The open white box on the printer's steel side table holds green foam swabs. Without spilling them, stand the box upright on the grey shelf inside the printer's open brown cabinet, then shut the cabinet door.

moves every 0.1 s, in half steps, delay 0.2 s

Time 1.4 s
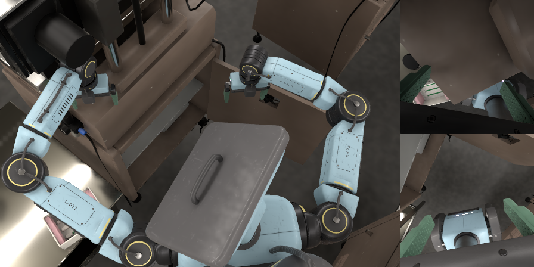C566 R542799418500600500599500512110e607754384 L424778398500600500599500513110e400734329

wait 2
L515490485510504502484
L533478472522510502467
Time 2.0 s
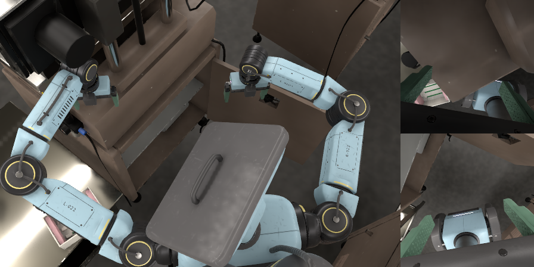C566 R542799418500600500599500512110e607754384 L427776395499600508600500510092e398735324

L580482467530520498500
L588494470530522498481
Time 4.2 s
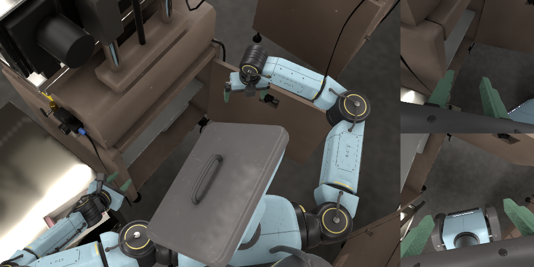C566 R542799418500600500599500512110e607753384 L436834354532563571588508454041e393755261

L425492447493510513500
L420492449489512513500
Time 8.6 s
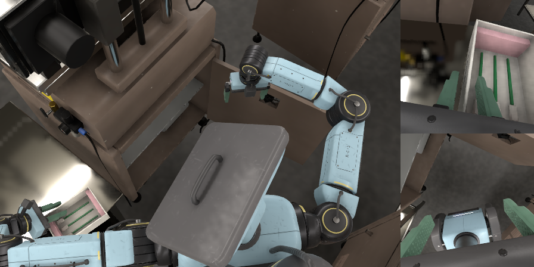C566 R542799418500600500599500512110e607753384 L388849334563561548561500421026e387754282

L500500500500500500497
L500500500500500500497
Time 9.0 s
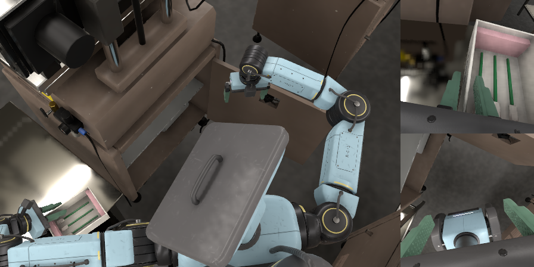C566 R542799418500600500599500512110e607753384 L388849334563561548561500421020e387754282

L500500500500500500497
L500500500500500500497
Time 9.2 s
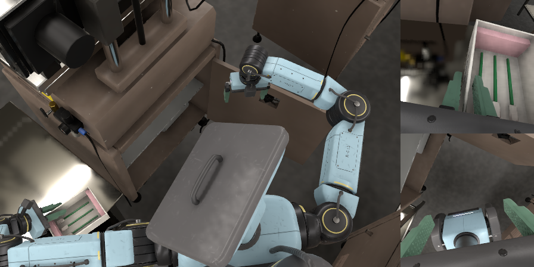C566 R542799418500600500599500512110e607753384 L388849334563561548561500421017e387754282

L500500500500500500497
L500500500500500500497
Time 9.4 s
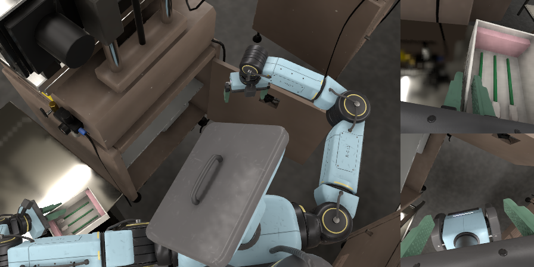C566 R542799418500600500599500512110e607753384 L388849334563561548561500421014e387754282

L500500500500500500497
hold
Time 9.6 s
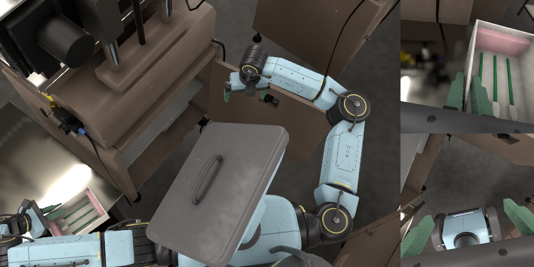C566 R542799418500600500599500512110e607753384 L388849334563561548561500421011e387754282

L500500500500500500497
hold
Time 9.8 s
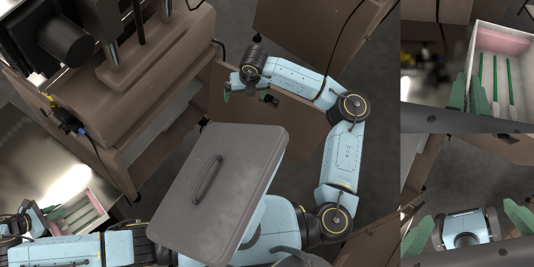C566 R542799418500600500599500512110e607753384 L388849334563561548561500421009e387754282

L500496500500500500497
L500480500
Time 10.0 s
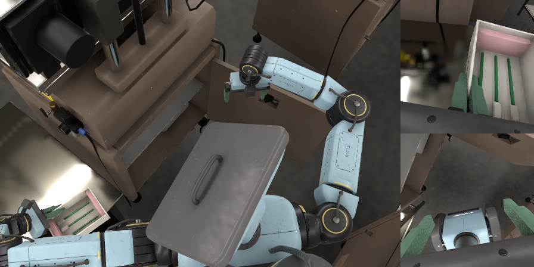C566 R542799418500600500599500512110e607753384 L388849334563561548561500421004e387754282

L500464500
L500456500500500500506
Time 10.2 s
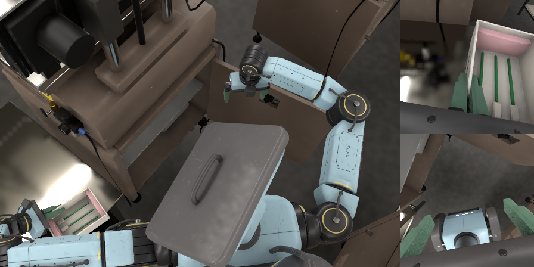C566 R542799418500600500599500512110e607753384 L388847334562561548561500421004e387752282

L500458500
L500474500
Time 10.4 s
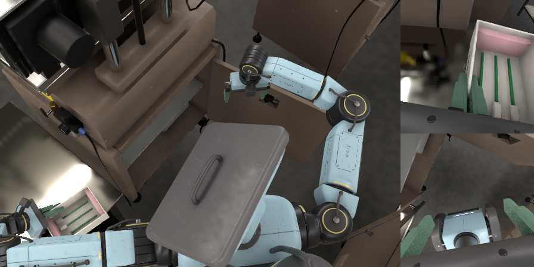C566 R542799418500600500599500512110e607753384 L388843334562562548561500421004e388748281

L500490500
hold
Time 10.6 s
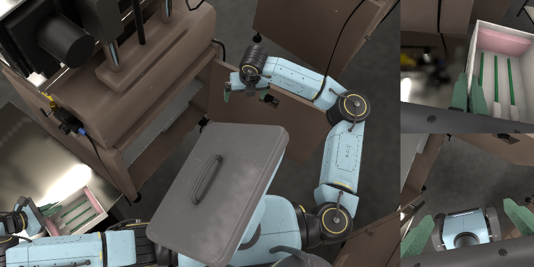C566 R542799418500600500599500512110e607753384 L388839334562562548561501421004e389745281

L498500501499500498500
L500500500
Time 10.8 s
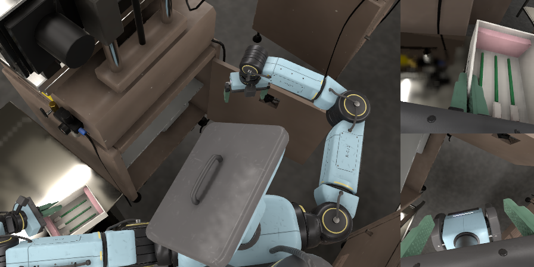C566 R542799418500600500599500512110e607753384 L388839334562562548561501421004e389745281

hold
hold
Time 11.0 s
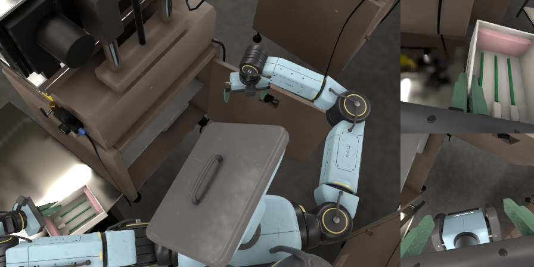C566 R542799418500600500599500512110e607753384 L388839334563561548561500421004e389746281

hold
L529484512499496498500
L559468523499492498500
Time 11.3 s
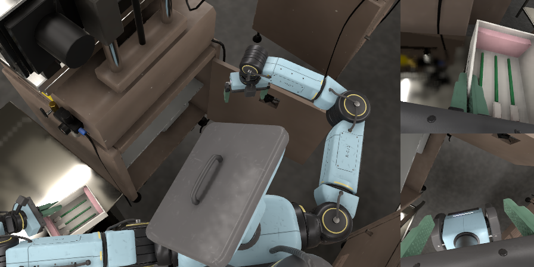C566 R542799418500600500599500512110e607753384 L388839334563562548561500421004e389745281

L581456530500490500500
L588452535500490500500
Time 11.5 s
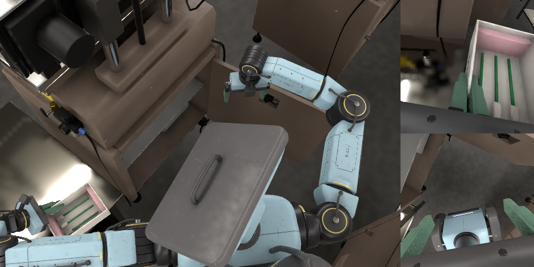C566 R542799418500600500599500512110e607753384 L394836337561562550563500423004e390741280

L588452540499490498500
L588452544501490497500
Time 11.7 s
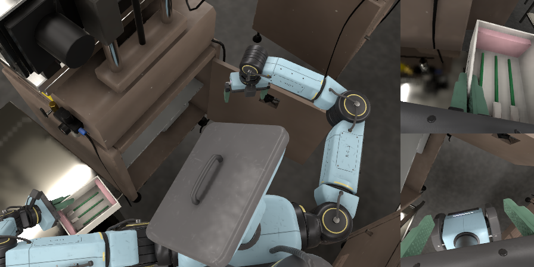C566 R542799418500600500599500512110e607753384 L404831341558562553567500425004e392734278

L588454551501488497500
L583458556499488498500
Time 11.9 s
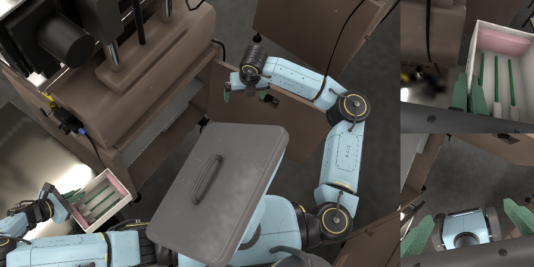C566 R542799418500600500599500512110e607753384 L414826346556561555570500428004e394730277

L583462560499490498500
L582466563500490500500
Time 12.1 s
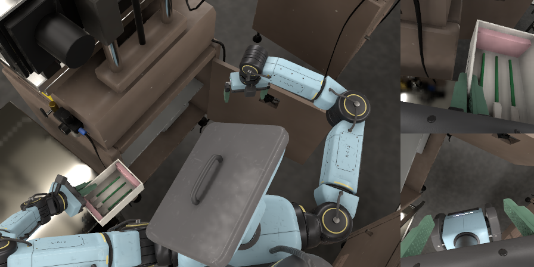C566 R542799418500600500599500512110e607753384 L423822352554562558573500432004e395728277

L583476565502488499500
L583488565501486497500
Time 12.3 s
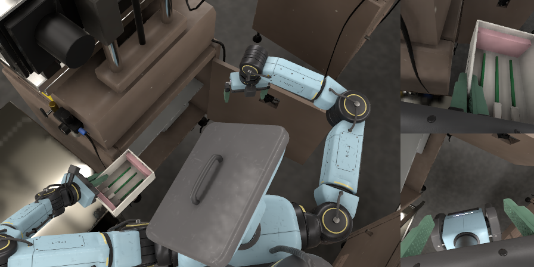C566 R542799418500600500599500512110e607753384 L432818359551562560576500435004e394728278

L585510559501484497500
L583532551499484498500
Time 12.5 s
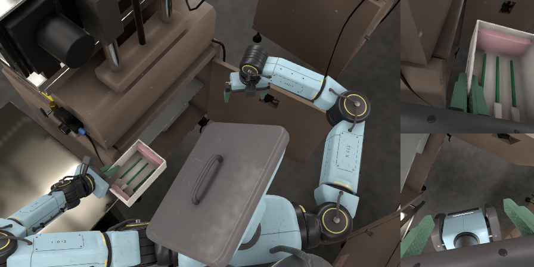C566 R542799418500600500599500512110e607753384 L442817366548562563579500439004e391734281

L572552544501484497500
L560570537501482497500
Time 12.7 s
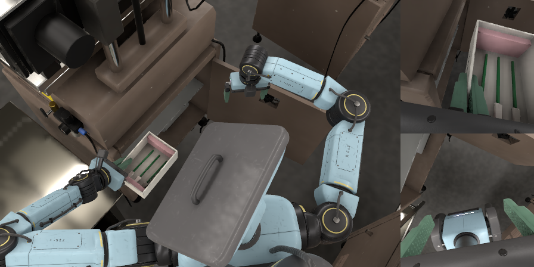C566 R542799418500600500599500512110e607753384 L451820372544562565583500444004e388747286

L552582536502480499500
L549590533499478498500e554696504
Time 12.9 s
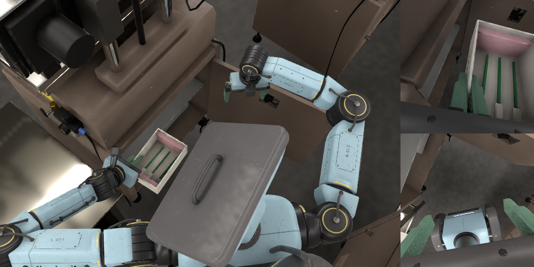C566 R542799418500600500599500512110e607753384 L457828376540561568587500450004e387768288

L538596534499472498500e572674499
L521598536500468500500
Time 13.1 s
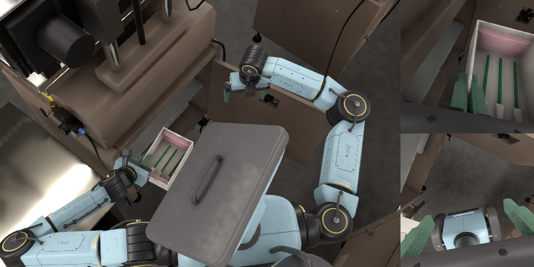C566 R542799418500600500599500512110e607753384 L463837380534561571590500457004e393790288

L509594538500464500500
L499582537499462498500
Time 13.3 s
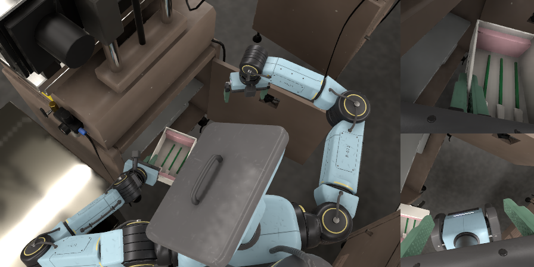C566 R542799418500600500599500512110e607753384 L466848384525561575595500468004e401806288

L492570536499462498500
L485562537500462500500
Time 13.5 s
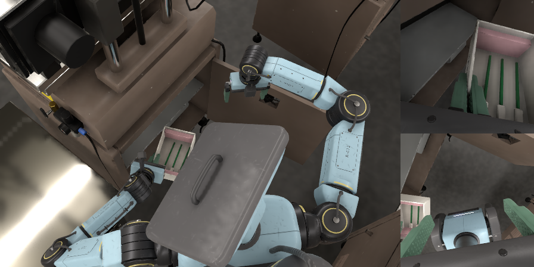C566 R542799418500600500599500512110e607753384 L466857388514561578598500482004e411817287

L483552536500462500500
L480546535499462498500
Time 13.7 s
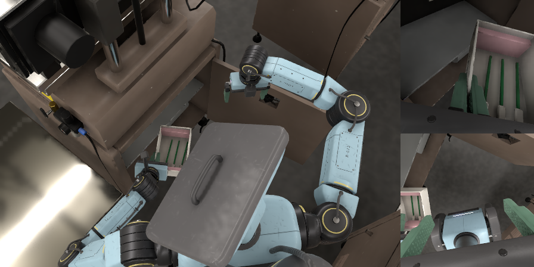C566 R542799418500600500599500512110e607753384 L464864392503561579600500497004e420825288

L476538537499462498500
L474532536500462500500e565530529
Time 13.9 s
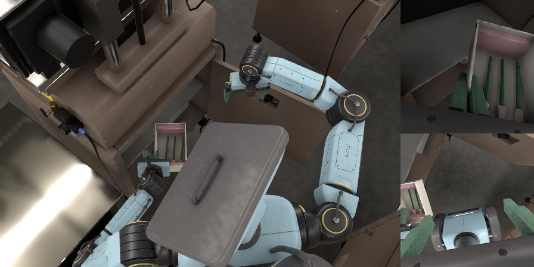C566 R542799418500600500599500512110e607753384 L462869396491562578599500511004e429830289

L469528536500462500500
L463526537500462500500
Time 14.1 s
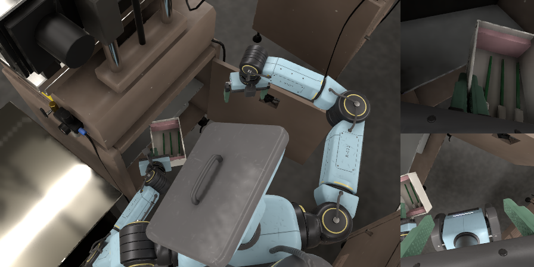C566 R542799418500600500599500512110e607753384 L460872400480562576597500526004e436834292

L459524537500462500500
L455522535500462500500
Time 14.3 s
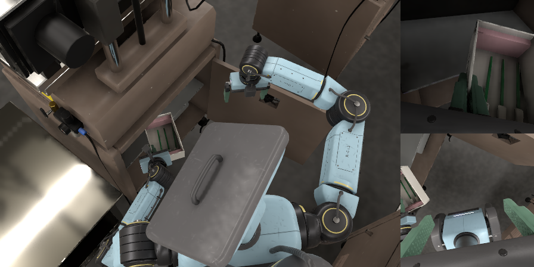C566 R542799418500600500599500512110e607753384 L456875404469562572592500540004e443836296

L450520530500464500500
L446520530500466500500
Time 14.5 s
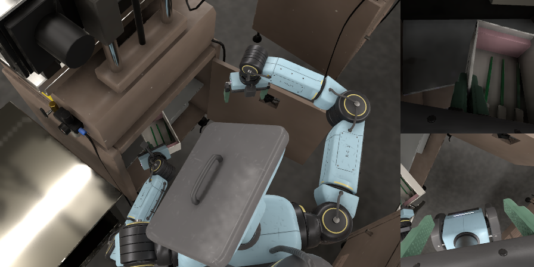C566 R542799418500600500599500512110e607753384 L450878408458562567585500553004e448837302

L442522528502468499500
L443524525502470499500
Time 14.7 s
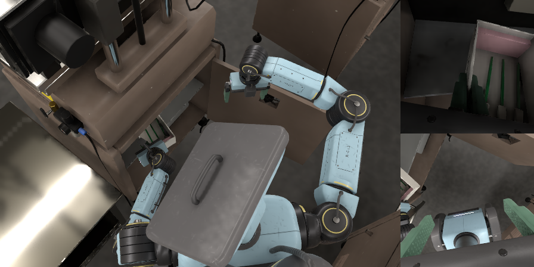C566 R542799418500600500599500512110e607753384 L444880412450562561577501564004e452837307

L446528521500474500500
L449530520500480500500
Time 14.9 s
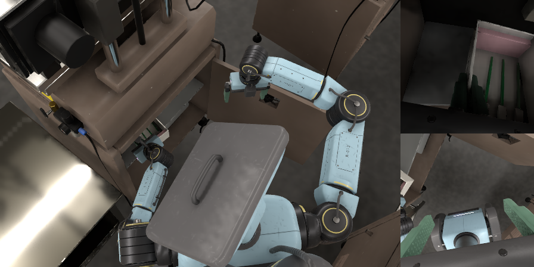C566 R542799418500600500599500512110e607753384 L438883414443561554569500572004e454836313

L460532519500488500500
L473530517502494499500
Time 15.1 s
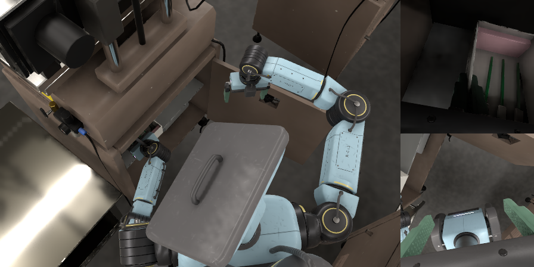C566 R542799418500600500599500512110e607753384 L432887417438561549563500578004e456835318

L484524513
L491518509500502500500
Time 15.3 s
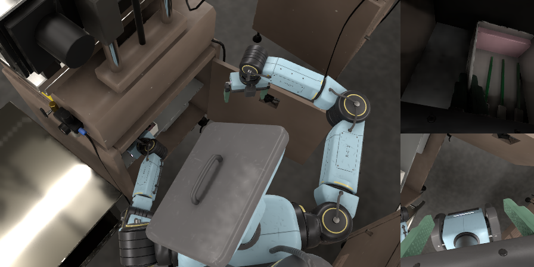C566 R542799418500600500599500512110e607753384 L429890419437561548561500579004e456833322

hold
L498502501
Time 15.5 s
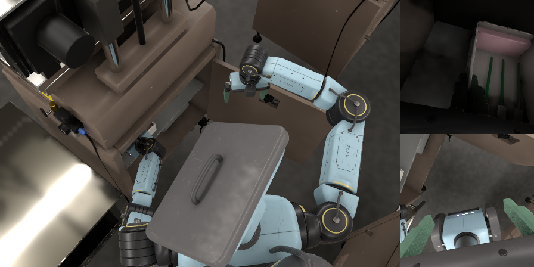C566 R542799418500600500599500512110e607753384 L428892420437561548561500579004e456833324

hold
hold
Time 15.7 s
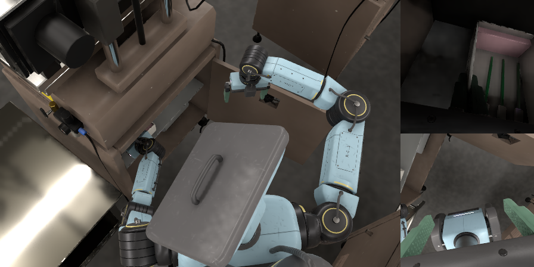C566 R542799418500600500599500512110e607753384 L427892420437561548561500579004e456832324

hold
hold
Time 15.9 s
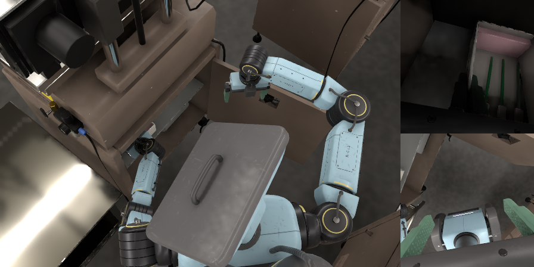C566 R542799418500600500599500512110e607753384 L427892420437561549562500579004e456832324

L500500500499500498538
hold
hold
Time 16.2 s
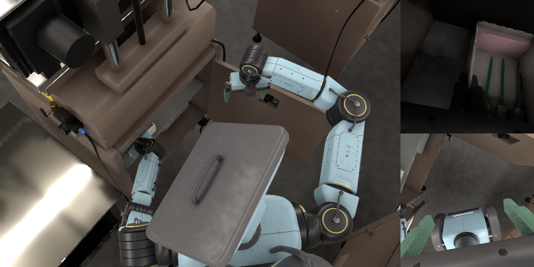C566 R542799418500600500599500512110e607753384 L427892420438561549562500579005e456832324

hold
hold
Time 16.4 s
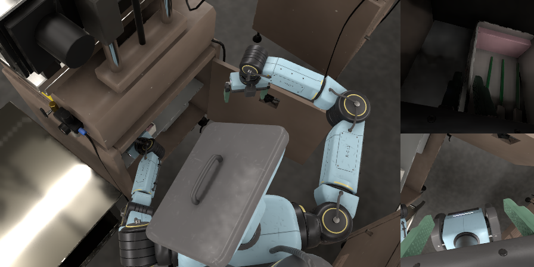C566 R542799418500600500599500512110e607753384 L427892420438562548562500579034e456832324

hold
R513504502500500500460 L504488498503498501500
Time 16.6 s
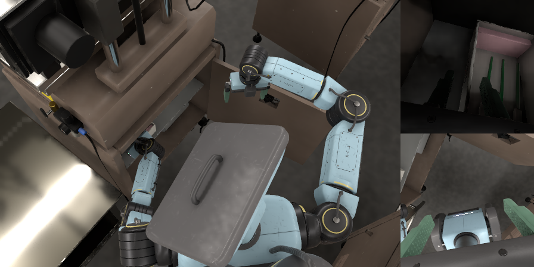C566 R542799418500600500599500512110e607753384 L427892420438562548562500579042e456832324

R539514509499500498460 L510464493505498504500e493506481
R565522516500500496460 L524448481508500511500
